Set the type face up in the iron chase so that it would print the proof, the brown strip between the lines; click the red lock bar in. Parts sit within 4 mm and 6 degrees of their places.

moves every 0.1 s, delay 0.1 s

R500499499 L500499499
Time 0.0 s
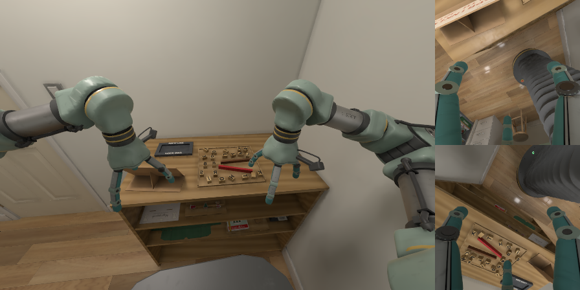C536 R538589326500600500401500485142t500418647i571541647m429541647e603551311 L440586319500600500599500515142t500582647i571459647m429459647e379540288 E491536

B502501503
B508505512
B515511525
B523517538
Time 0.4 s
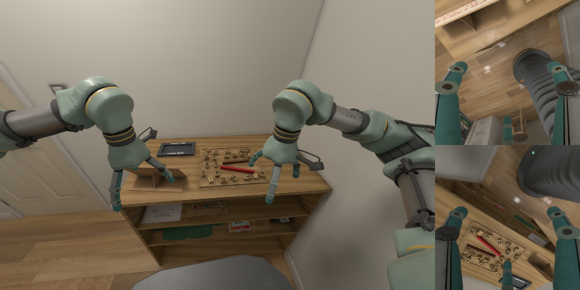C535 R537589327499600500401499485142t500418647i571541647m429541647e601551313 L440585320499600500599501515142t500582647i571459647m429459647e377540289 E491536

B529522549
B535526558
B539530566
B543533572
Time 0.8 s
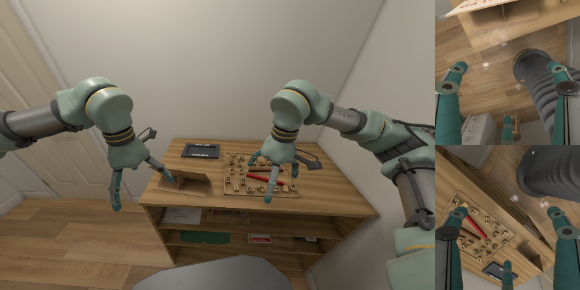C536 R537589326500600500401500485142t500418647i571541647m429541647e602551311 L440586320500600500599500515142t500582647i571459647m429459647e378540287 E491536

B545534576
B545535577
B545535577
B544534575
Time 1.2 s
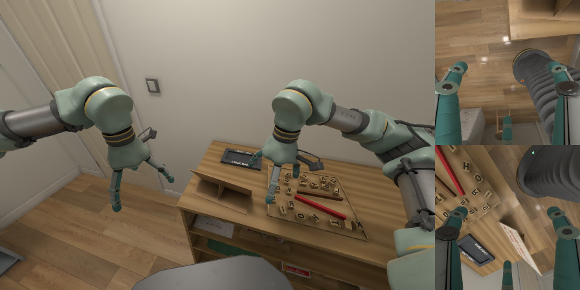C536 R538589326500600500401500485142t500418647i571541647m429541647e603551311 L440586319500600500599500515142t500582647i571459647m429459647e379540287 E491536

B541532571
R500498497 L500498497 B537529563
B533525554
B527520545
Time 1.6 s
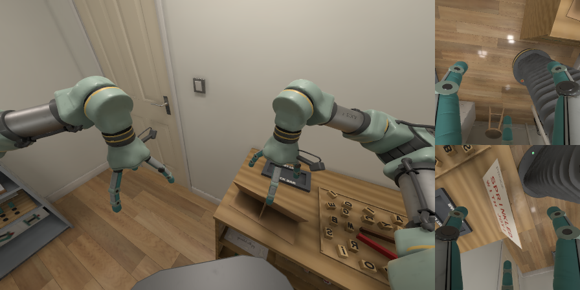C536 R538589325500600500401500485142t500418647i571541647m429541647e604551310 L441586319500600500599500515142t500582647i571459647m429459647e380540287 E491536

B520514534
B512508521
B505503508
hold
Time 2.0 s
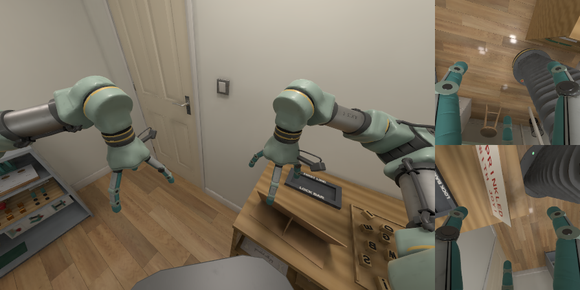C536 R539589325500600500401500485142t500418647i571541647m429541647e605551310 L441586318500600500599500515142t500582647i571459647m429459647e380540287 E491536

hold
hold
hold
hold
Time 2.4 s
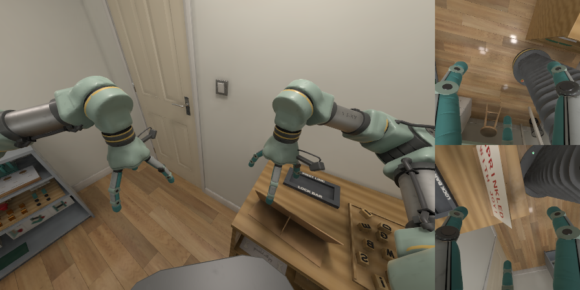C536 R538589326500600500401500485142t500418647i571541647m429541647e603551312 L440586319500600500599500515142t500582647i571459647m429459647e379540288 E491536

hold
hold
hold
hold
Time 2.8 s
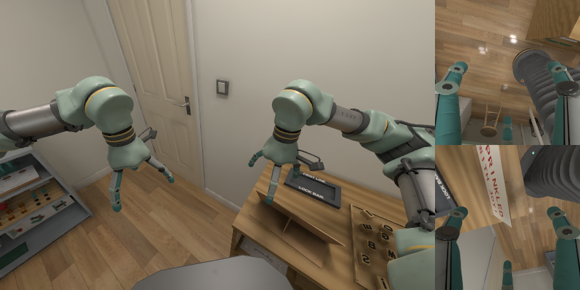C536 R538589326500600500401500485142t500418647i571541647m429541647e603551311 L440586319500600500599500515142t500582647i571459647m429459647e379540288 E491536

hold
hold
E498500
E484502
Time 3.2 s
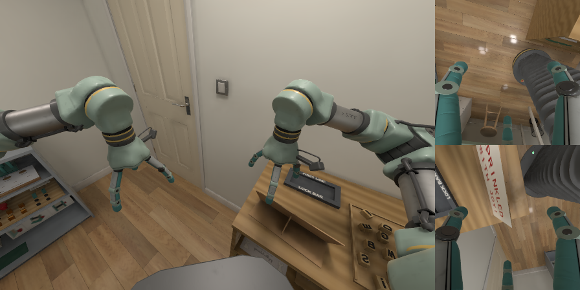C536 R538589326500600500401500485142t500418647i571541647m429541647e603551311 L440586319500600500599500515142t500582647i571459647m429459647e379540288 E491536

E458505
E424509
E392512
E368515
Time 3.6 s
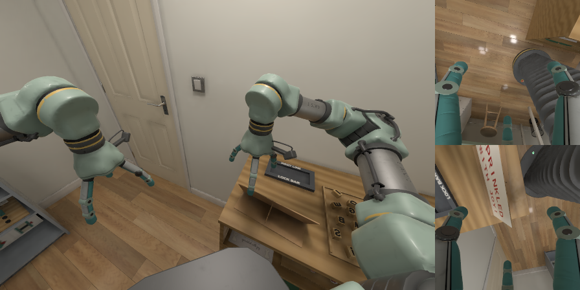C537 R511588334500600500408500460142t500418647i571541647m429541647e578550337 L418585302500600500592500540142t500582647i571459647m429459647e367539256 E476537

E355516
E355517
E367515
E391513
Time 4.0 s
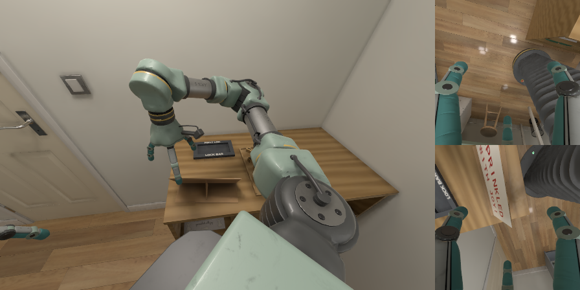C541 R447586324500600500448500415142t500418647i571541647m429541647e500548365 L389584245500600500552500585142t500582647i571459647m429459647e374538178 E441541

E424509
hold
hold
hold
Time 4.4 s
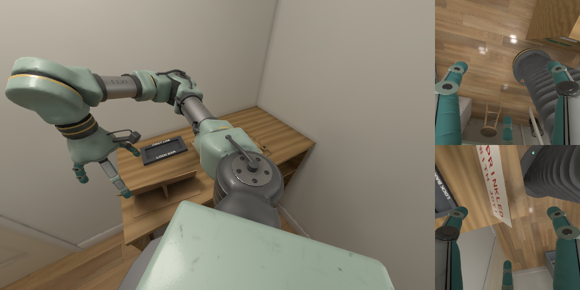C543 R424586309500600500471500404142t500418647i571541647m429541647e465548362 L388583218500600500529500596142t500582647i571459647m429459647e391537149 E426543

hold
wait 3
R505500505499494500500t500507500i494496500m506496500
R509501512497487499500t500512500i490494500m510494500
R517503525495477499500t500511500i490495500m510495500
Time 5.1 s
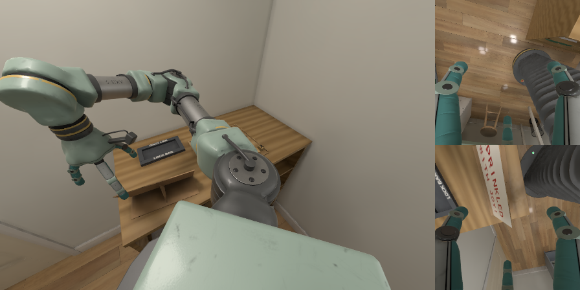C543 R424586309500600499475499403138t500423647i567538647m433538647e466548363 L388583217500600500528500596142t500582647i571459647m429459647e391537148 E426543

R524505537493468499500t500509499i491495499m509495499
R531506549492463499500t500506500i491495500m509495500
R535508556492462500500t500505500i491494500m509494500
R537508558492467500500t500505500i490494500m510494500
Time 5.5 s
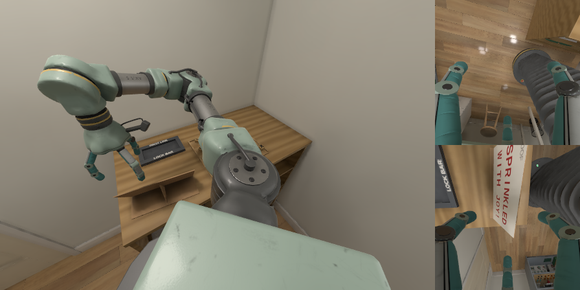C543 R431588321503600493507492401111t500435647i554532647m446532647e484549369 L388583217500600500528500596142t500582647i571459647m429459647e391537148 E426543

R537509557493473501500t500507500i490494500m510494500
R534507552496481501500t500508500i490494500m510494500
R529506544498487501500t500508500i490494500m510494500
R522504532t500508500i490494500m510494500
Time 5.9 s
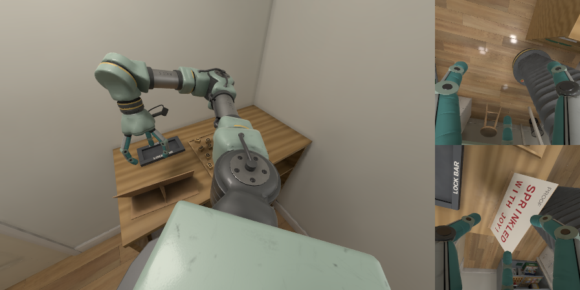C543 R442591338505599486535486407087t500443647i543524647m457524647e503551372 L388583217500600500528500596142t500582647i571459647m429459647e391537148 E426543

R515503521500496500500t500508500i489494500m511494500
Rt500508500i489494500m511494500
R504499504t500511500i490494500m510494500
Rt500512500i495497500m505497500
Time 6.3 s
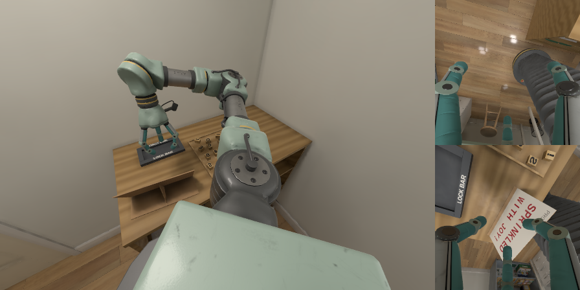C543 R446592345505599486539485409061t500453647i530517647m470517647e509551372 L388583217500600500528500596142t500582647i571459647m429459647e391537148 E426543

Rt500512500i496498500m504498500
Rt500512500
Rt500510497i485492494m515492494
Rt500503500i499500500m501500500
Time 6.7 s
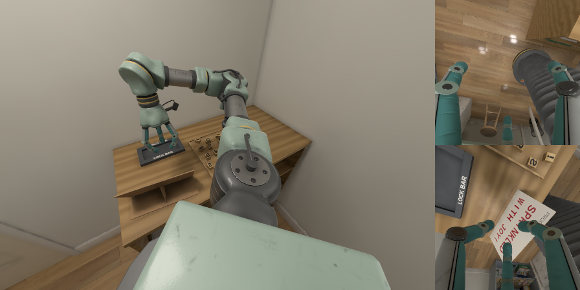C543 R447592346505599486539485409042t500469647i525514647m475514647e509551372 L388583217500600500528500596142t500582647i571459647m429459647e391537148 E426543

Rt500501501
R501498498t500500501
R501497497
hold
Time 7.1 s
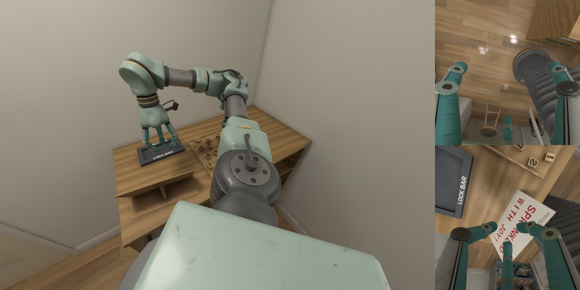C543 R447592345505599486539485409039t500471647i524514647m476514647e509551372 L388583217500600500528500596142t500582647i571459647m429459647e391537148 E426543

Ri501500500m499500500
hold
hold
R506502507499496500500
R511507516498491501500
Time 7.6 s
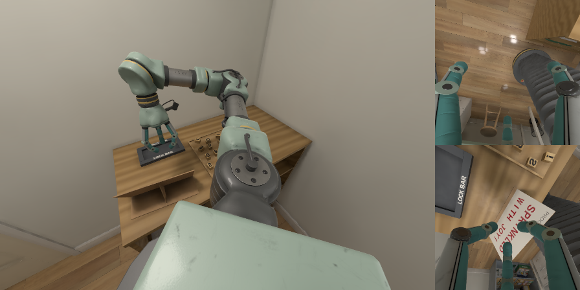C543 R447592345505599486539485409040t500472646i525514647m475514647e509551372 L388583217500600500528500596142t500582647i571459647m429459647e391537148 E426543

R521515531495484501500
R528522544494477502500
R536528556492471503500
R540531564491467504500
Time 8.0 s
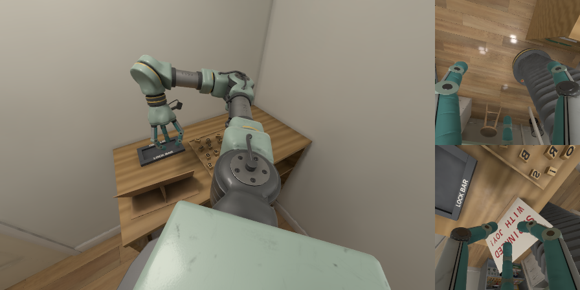C543 R453597355507598482555481418040t500472646i525514647m475514647e519554372 L388583217500600500528500596142t500582647i571459647m429459647e391537148 E426543

R544533568490464505500
R545534570490463506500
R545535570490463507500
R544534568490465508500
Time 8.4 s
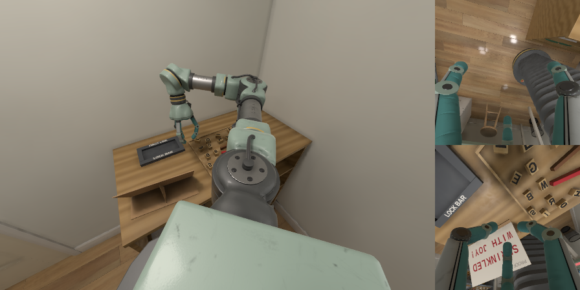C543 R466607376510596474581477447040t500472646i525514647m475514647e527555370 L388583217500600500528500596142t500582647i571459647m429459647e391537148 E426543

R540530561491468507500
R534525551492473507500
R525519537494479505500
R517515524496486503500
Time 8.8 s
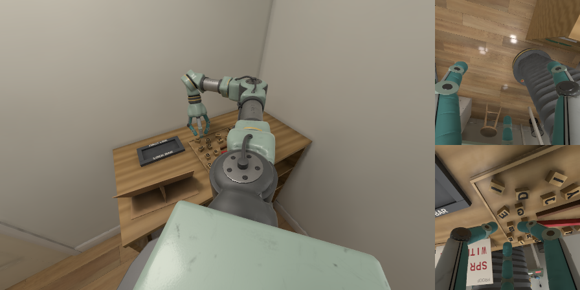C543 R478617395512594468596480478041t500472646i525514647m475514647e525556370 L388583217500600500528500596142t500582647i571459647m429459647e391537148 E426543

R510512513499492502500
R505511505500496501500
R502510501
R501508499
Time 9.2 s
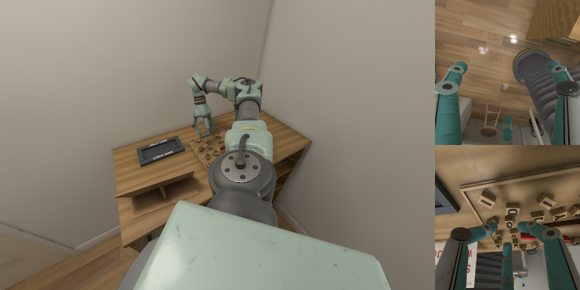C543 R481622400513593466598482488041t500472646i525514647m475514647e524557370 L388583217500600500528500596142t500582647i571459647m429459647e391537148 E426543

R501506499
R500504499
R500502499
hold
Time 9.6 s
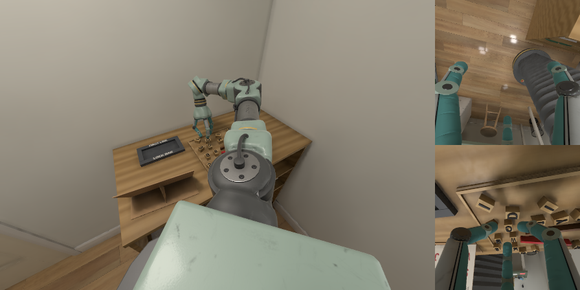C543 R481624400513593467598482488041t500472646i525514647m475514647e523557371 L388583217500600500528500596142t500582647i571459647m429459647e391537148 E426543

hold
hold
R507508498500501500500
R512517497500502500500
R512521497
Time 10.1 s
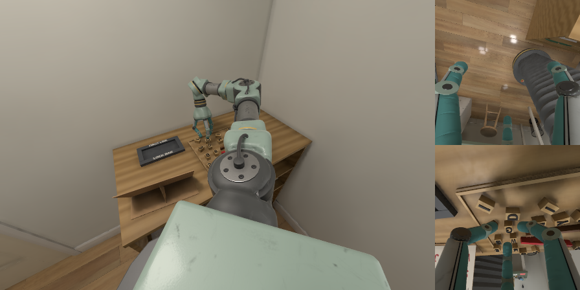C543 R482626400513593467598482488041t500472646i525514647m475514647e524558370 L388583217500600500528500596142t500582647i571459647m429459647e391537148 E426543

R508520498
R504515499
R501511499
R501506499
